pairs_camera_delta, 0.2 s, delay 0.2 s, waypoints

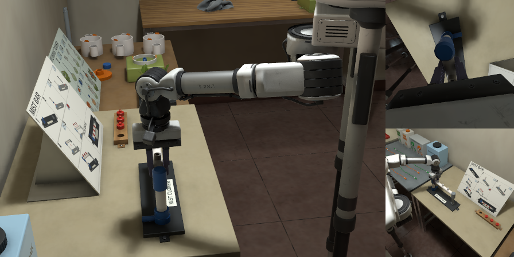R -83 101 1294, 2 89 45, -99 8 -10, 24. Base. Camera 803, -3 -89 -45

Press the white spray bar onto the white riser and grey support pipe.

position x=+0 y=-2 z=-1 rotation rx=-0.1 ry=-0.2 rz=-0.5 grip=+9 | base forward=+0 left=+0 turn_left=+0.0
